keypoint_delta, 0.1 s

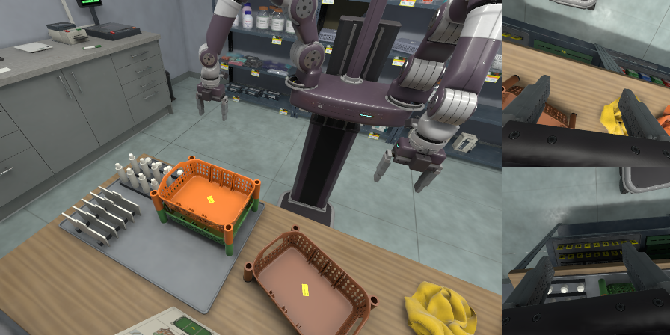R -134 471 820, 0 100 0, 94 0 -33, 94. L 423 427 426, 0 100 0, 94 0 -33, 94. Base. Camera 680, 3 68 73, 100 -5 0

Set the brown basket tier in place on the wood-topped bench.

R500500500500500500500500500 L500500500500500501500500501 B498488523
